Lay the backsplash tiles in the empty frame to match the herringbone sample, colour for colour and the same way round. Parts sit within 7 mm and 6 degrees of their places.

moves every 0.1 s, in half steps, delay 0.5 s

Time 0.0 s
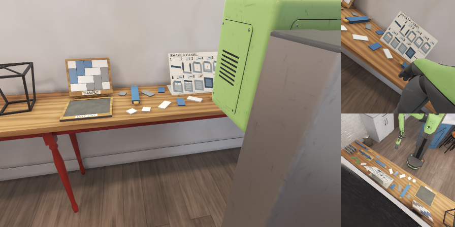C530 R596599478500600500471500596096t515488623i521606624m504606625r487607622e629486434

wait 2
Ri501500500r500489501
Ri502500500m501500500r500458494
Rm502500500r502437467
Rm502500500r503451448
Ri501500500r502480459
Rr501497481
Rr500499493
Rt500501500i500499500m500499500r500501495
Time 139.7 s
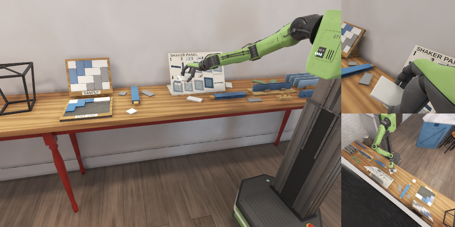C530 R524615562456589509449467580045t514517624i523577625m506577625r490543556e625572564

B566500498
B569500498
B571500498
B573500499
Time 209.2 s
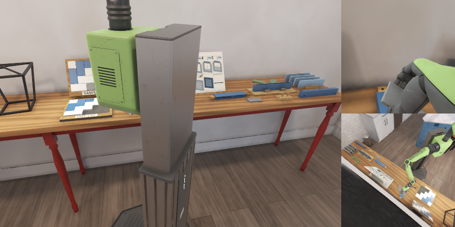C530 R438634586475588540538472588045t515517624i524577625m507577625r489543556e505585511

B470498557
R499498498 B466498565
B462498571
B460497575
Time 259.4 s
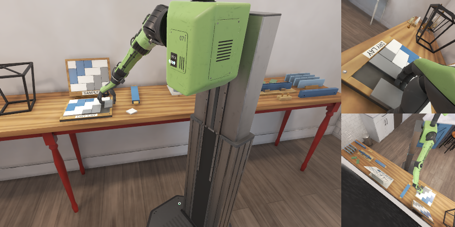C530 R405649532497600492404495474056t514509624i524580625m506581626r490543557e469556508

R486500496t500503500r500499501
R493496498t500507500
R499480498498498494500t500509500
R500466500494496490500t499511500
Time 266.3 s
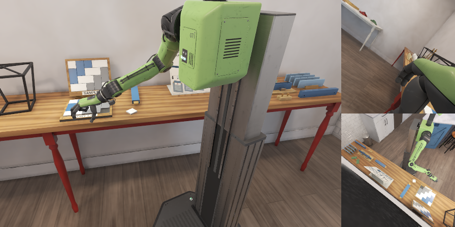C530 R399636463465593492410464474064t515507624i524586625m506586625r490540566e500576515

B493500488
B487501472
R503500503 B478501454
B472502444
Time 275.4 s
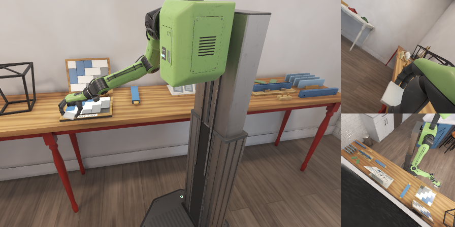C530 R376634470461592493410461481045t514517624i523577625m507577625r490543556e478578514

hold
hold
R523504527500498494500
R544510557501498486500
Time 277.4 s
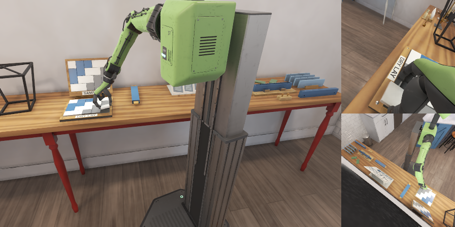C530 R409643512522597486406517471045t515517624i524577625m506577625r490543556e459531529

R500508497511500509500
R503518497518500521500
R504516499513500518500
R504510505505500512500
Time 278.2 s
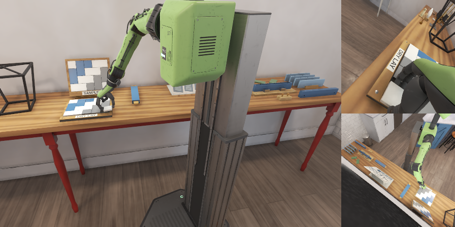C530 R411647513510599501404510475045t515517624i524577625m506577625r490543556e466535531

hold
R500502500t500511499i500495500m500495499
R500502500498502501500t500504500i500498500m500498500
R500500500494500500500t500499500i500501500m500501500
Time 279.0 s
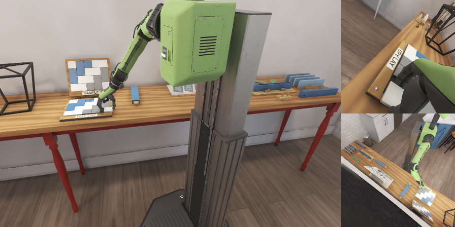C530 R411649514505600500403505476046t514516624i524577625m506577625r490543556e472541532

R501496502475494508500i500501500r500499505
R504496502475496511500r500499505
R501496502478496511500r500499506
R489498496492498509500r500499505
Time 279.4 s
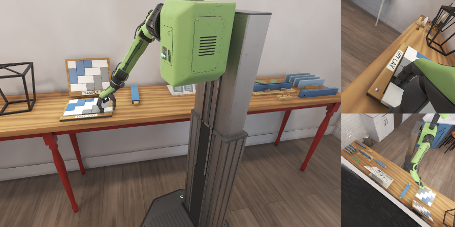C530 R411649514504599487404500472053t514513625i524581625m506580625r490543556e474543532

R477498491510502505500
R470500489518504503500r500499502
R474500491518504503500
R485500494
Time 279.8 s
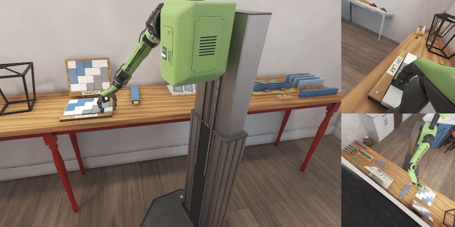C530 R411648514498595470406488469056t515511624i524582625m506582625r490541562e479550532

R493496498t499506500
R496482501492498494500t499508500
R498468501483496486500t499510500
R503476500487496488500t500504500
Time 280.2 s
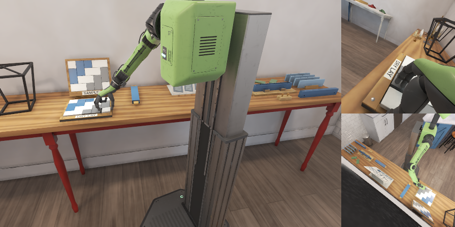C530 R406648512494598479405488470061t515506624i524582625m506582625r490540566e478550531

R503490500t500499500
hold
hold
hold
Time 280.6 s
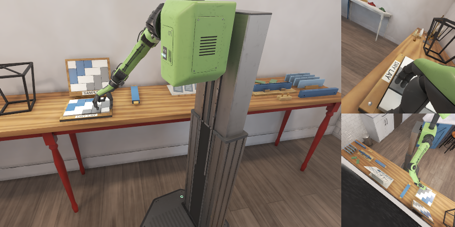C530 R405645512499597474405491470055t515512624i524582625m506582625r490540566e474546532

hold
R469488482510508499500
R441474464518516500500
R431464453524518503500
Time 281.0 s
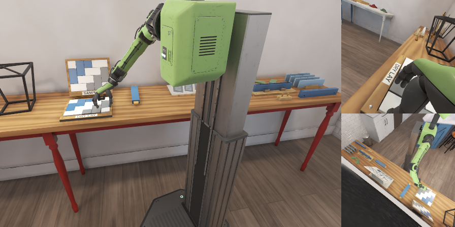C530 R406643512501596472405492469055t515512624i524582625m506582625r490540566e473545532

R441462453525520505500
R456460454524524506500
R468460459522526507500
R480460464519526510500
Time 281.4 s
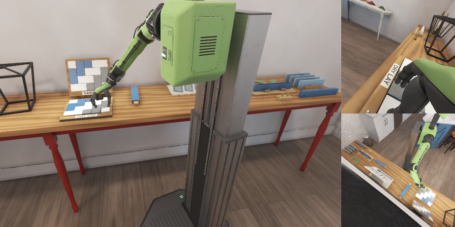C530 R399641509500598478404494474056t515512624i524582625m506582625r490540566e469541531

R491460468519528513500
R502458472517530514500
R511454475516530515500
R519450479513530518500
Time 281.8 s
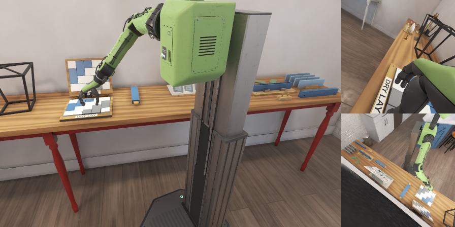C530 R389633500494600496401494489056t515512624i524582625m506582625r490540566e458531529

R524450479510532521500e462468474
R531448481505532522500e448462463
R535448483504530523500e448464460
R540446485501526526500e459478464
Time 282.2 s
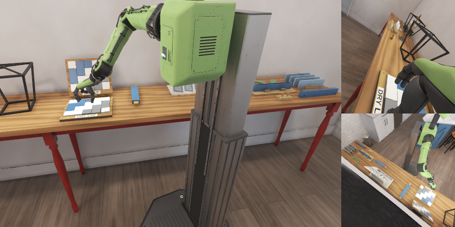C530 R389624494485598510402484509056t515512624i524582625m506582625r490540566e451525525

R539450488501522526500e468486472
R527468495500514516500e484496485
hold
hold
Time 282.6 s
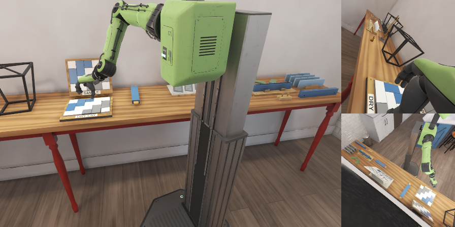C530 R394612490473594519410468530056t515512624i524582625m506582625r490540566e443518519

hold
hold
R500498500
B500500495
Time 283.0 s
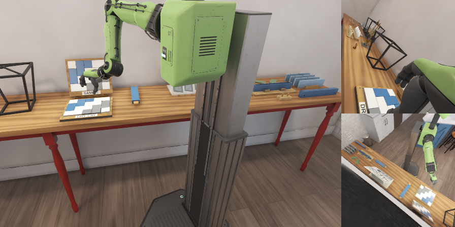C530 R400605488464590522418458539056t515512624i524582625m506582625r490540566e438516515

B500500482
B500500463
R501500502 B500500448
R503500503 B500500440
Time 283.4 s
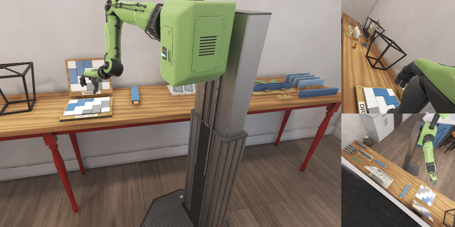C530 R399605489464591523418458539056t515512624i524582625m506582625r490540566e439517516

B500500441
B500500449
R499500498501500502500 B500500463
B500500482
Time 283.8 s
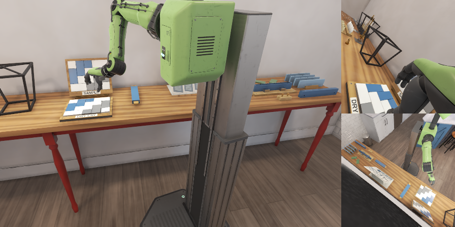C530 R406605501467591526422458547056t515512624i524582625m506582625r490540566e448517524

R497500497500500500500 B505500497
B514500502
R497500497 B520500502
B514500503
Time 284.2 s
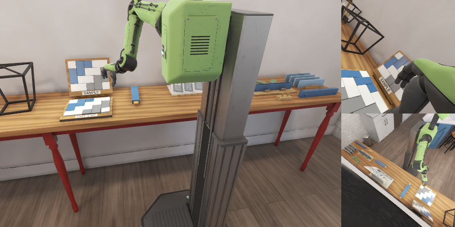C530 R420605519471590531431457558056t515512624i524582625m506582625r490540566e464517535

B505500508
B500500513
B499500514
hold
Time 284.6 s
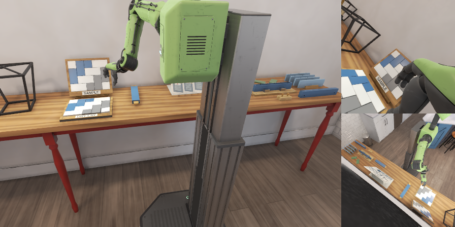C530 R416605519471590531431457559056t515512624i524582625m506582625r490540566e460516535

hold
hold
hold
R503498500
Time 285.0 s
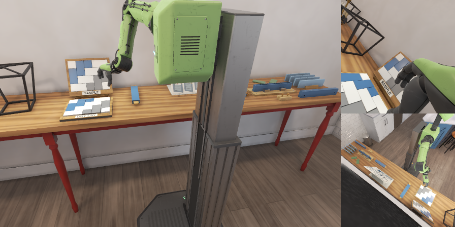C530 R412605515469590530429457556056t515512624i524582625m506582625r490540566e455517532

hold
hold
hold
R497526505491496489500
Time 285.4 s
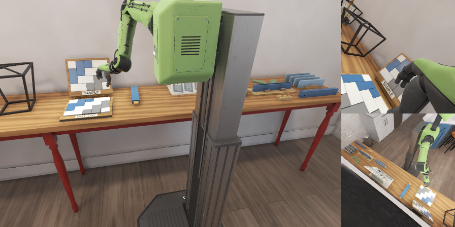C530 R411605515470590530429458556056t515512624i524582625m506582625r490540566e455517532

R493550511483490480500
R493556511480486480500
R492552509484486485500e570548527
R492542506488488489500e590576523
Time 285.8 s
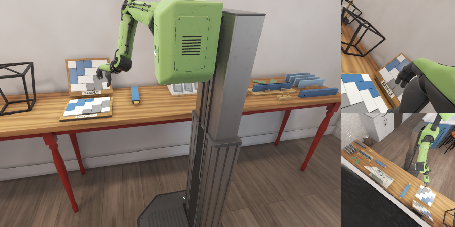C530 R411605515470590530429458556056t515512624i524582625m506582625r490540566e455517532

R493534501492490494500e598596514
R493534498495490497500e579592501
R493544501496488495500e565590490
R490556501498482494500
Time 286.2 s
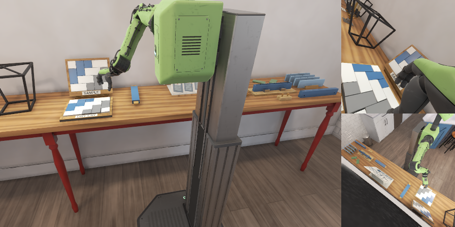C530 R410616517480597517420474554056t515512624i524582625m506582625r490540566e470526539

R487566500498476494500
R488568502499474496500
R493560504499474498500
R495550504500478500500
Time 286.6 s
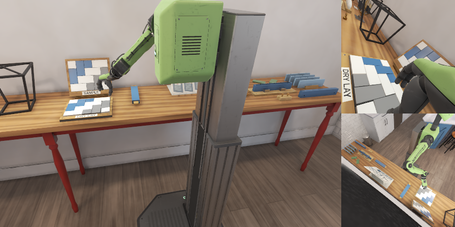C530 R409625517484598511415480548056t515512624i524582625m506582625r490540566e488545540

R496542501500486500500
R496536498
R499526498
R496516498503500500500
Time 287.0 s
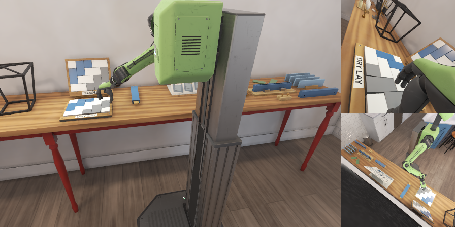C530 R408639517485599507407484532056t515512624i524582625m506582625r490540566e497561534

R489506499507502499500
R483500496507502499500
R486502496t501501500
R494496500
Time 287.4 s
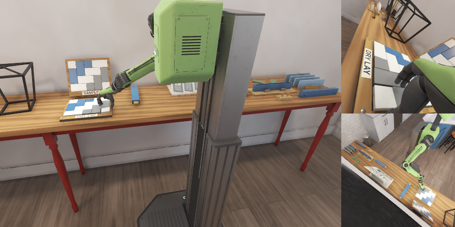C530 R407647517485599506405484526056t515512624i524582625m506582625r490540566e500569529

R501476504503502500500t502502500
R503462503
R503472500
hold
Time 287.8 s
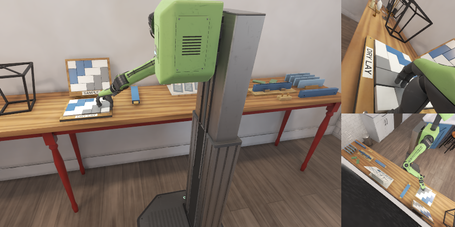C530 R405648517485598510405483526057t513510624i524582625m506582625r490540566e500573526

hold
hold
R505468496503506500500t500494500i500506500m500506500
R511436491504514499500t500486500i500514500m500515500
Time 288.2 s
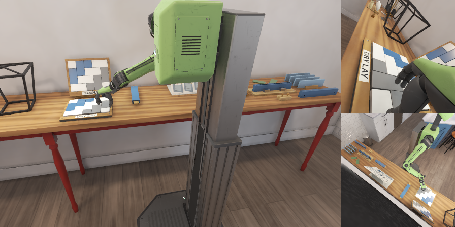C530 R406642517486598512405483527056t515512624i524582625m506582625r490540566e499568530

R518416484508520501500t500484500m500516500
R524410482510522502500i500510500
R527408482512520505500
R527410482512518508500
R525422484513516510500
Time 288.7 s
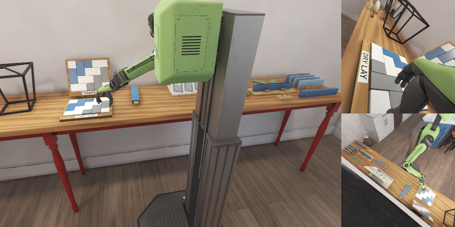C530 R406638517486598513406483530063t515508624i524586625m506586625r490540566e496562534

R521438485512512508500
R513464491508506506500
hold
hold
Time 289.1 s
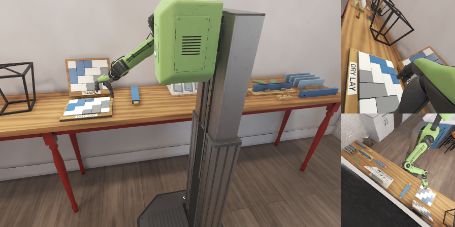C530 R411618514486596522412478542090t515494624i524599626m506599625r490540566e484541541

hold
R500500500
hold
hold
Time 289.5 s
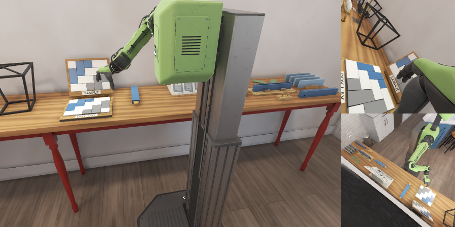C530 R414607511482594530417470546090t515494624i524599626m506599625r490540566e476531541

hold
hold
hold
hold
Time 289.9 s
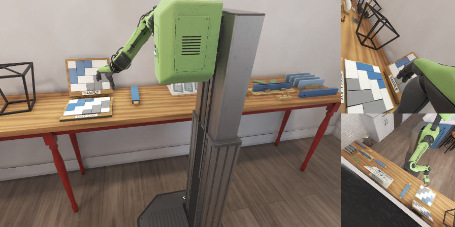C530 R414607511482594530417470546090t515494624i524599626m506599625r490540566e477531541

hold
hold
hold
hold
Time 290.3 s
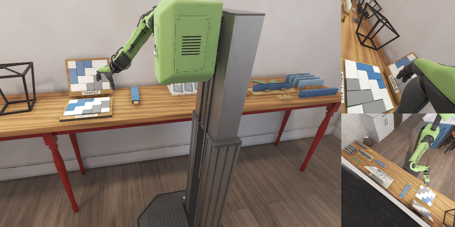C530 R414607511482594530416470546090t515494624i524599626m506599625r490540566e477531541

hold
hold
hold
hold
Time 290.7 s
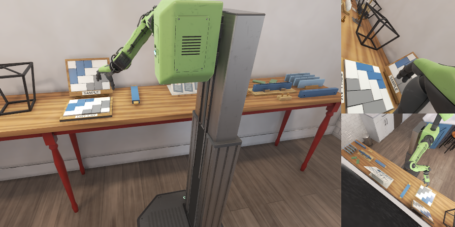C530 R414607511482594530416470546090t515494624i524599626m506599625r490540566e477531541

done
